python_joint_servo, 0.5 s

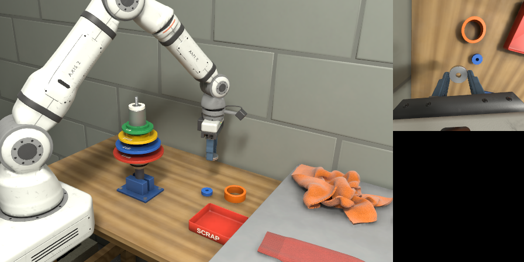R joints 24 34 103 1 43 -133, 544 -219 115, 0 1 -100, -95 -32 0, 38. Torso joints 402. Camera -396 -773 643, 77 50 -38, 55 -83 2
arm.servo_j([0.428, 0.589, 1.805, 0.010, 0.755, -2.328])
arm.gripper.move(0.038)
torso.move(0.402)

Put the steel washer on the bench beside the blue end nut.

arm.servo_j([0.444, 0.791, 1.719, 0.005, 0.634, -2.191])
arm.gripper.move(0.028)
